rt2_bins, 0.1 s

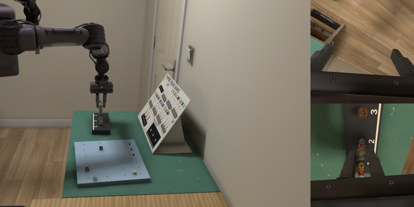R 530 -77 117, 0 0 -100, -93 36 0, 22. L 350 374 319, 0 0 -100, 0 100 0, 110. Base. Camera -267 -1477 764, 59 72 -36, 79 -61 8

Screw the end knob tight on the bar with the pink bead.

0 128 128 128 128 128 171 204 128 128 128 128 128 128 0 128 128 128
